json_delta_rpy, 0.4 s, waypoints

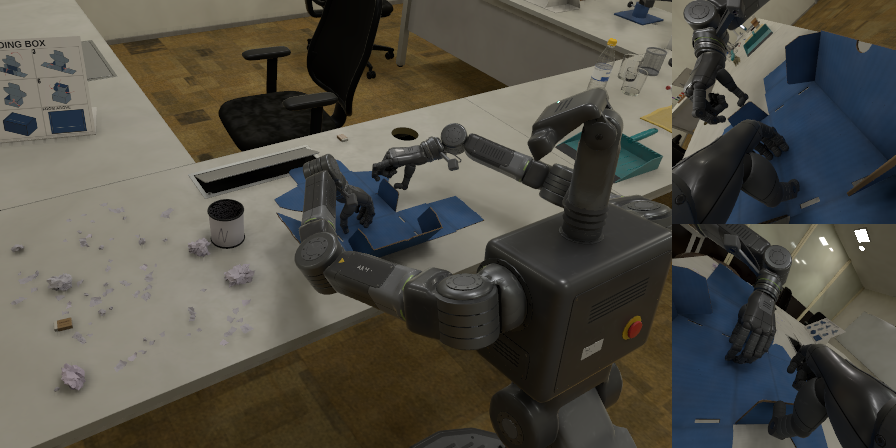R 673 -79 72, 17 37 -91, 39 83 41, 28, tips 16 18 106, 16 78 108, 6 44 74, -10 40 66, -22 39 59. L 614 49 17, 1 -1 -100, -5 100 -1, 44, tips 14 -18 124, 21 -77 126, 4 -76 125, -13 -78 122, -28 -79 109. Base. Camera -370 760 963, 66 -43 -61, -51 -86 6

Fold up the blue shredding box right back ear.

{"right": {"position": {"x": 0.1, "y": 4.2, "z": -6.7}, "rotation": {"roll": 0.1, "pitch": 0.2, "yaw": -0.3}, "grip": 0.34, "thumb": {"thumb_x": 1.1, "thumb_y": -5.8, "thumb_z": 1.1}, "index": {"index_x": 0.1, "index_y": 0.8, "index_z": -0.7}, "middle": {"middle_x": 0.0, "middle_y": 0.0, "middle_z": 0.1}, "ring": {"ring_x": -0.1, "ring_y": 0.2, "ring_z": 0.3}, "little": {"little_x": 0.5, "little_y": 0.0, "little_z": 0.6}}, "left": {"position": {"x": -1.6, "y": 2.1, "z": -15.0}, "rotation": {"roll": 0.6, "pitch": 0.4, "yaw": 0.2}, "grip": 0.45, "thumb": {"thumb_x": 4.0, "thumb_y": -1.1, "thumb_z": 1.0}, "index": {"index_x": 0.0, "index_y": -2.2, "index_z": 0.0}, "middle": {"middle_x": 0.2, "middle_y": -0.8, "middle_z": 0.8}, "ring": {"ring_x": -0.1, "ring_y": -0.3, "ring_z": -0.1}, "little": {"little_x": 0.1, "little_y": 0.1, "little_z": 0.0}}, "base": {"forward": 0.0, "left": -0.1, "turn_left": 0.0}}
